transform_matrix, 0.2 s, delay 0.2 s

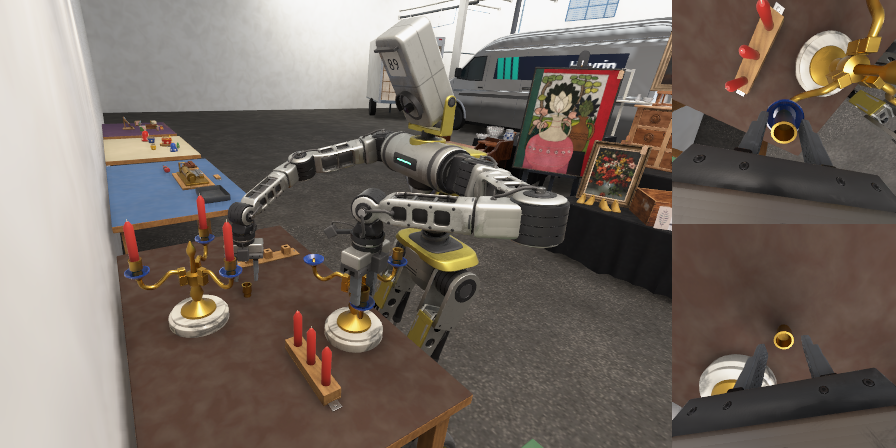R 566 -117 829, 0 0 -100, -97 25 0, 48. L 373 281 973, -1 -3 -100, -90 -45 2, 43. Base. Camera 703 873 1418, -37 -85 -38, -92 39 4
right matrix: -0.251 -0.968 -0.003 0.566 -0.968 0.251 0.000 -0.117 0.001 0.003 -1.000 0.829; gripper: 0.048
left matrix: 0.445 -0.895 -0.009 0.373 -0.895 -0.445 -0.027 0.281 0.021 0.020 -1.000 0.973; gripper: 0.043
base: 0.000 0.000 0.000

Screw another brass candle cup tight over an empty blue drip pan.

left matrix: 0.437 -0.900 -0.009 0.373 -0.899 -0.436 -0.027 0.281 0.020 0.020 -1.000 0.973; gripper: 0.022
